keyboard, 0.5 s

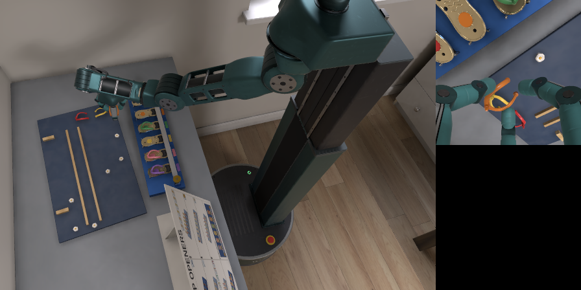R -296 1038 713, -9 100 3, -71 -5 -70, 35, tips 0 -27 153, 20 11 151, -25 14 152. Base. Camera 1135, 7 87 49, 100 -9 0

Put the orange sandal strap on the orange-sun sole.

> d40 r10 w17 k5 q41 l10 x15
